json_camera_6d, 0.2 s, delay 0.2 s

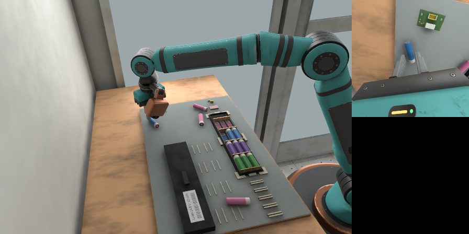R -91 -6 1034, 6 81 58, 84 -36 41, 27. Camera 648, -6 -81 -58
{"arm": {"position": [-0.091, -0.006, 1.034], "rotation": [-0.544, -0.461, 0.701, 0.837, -0.360, 0.413], "gripper": 0.027}}

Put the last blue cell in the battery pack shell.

{"arm": {"position": [-0.091, -0.004, 1.036], "rotation": [-0.544, -0.462, 0.700, 0.837, -0.359, 0.413], "gripper": 0.027}}
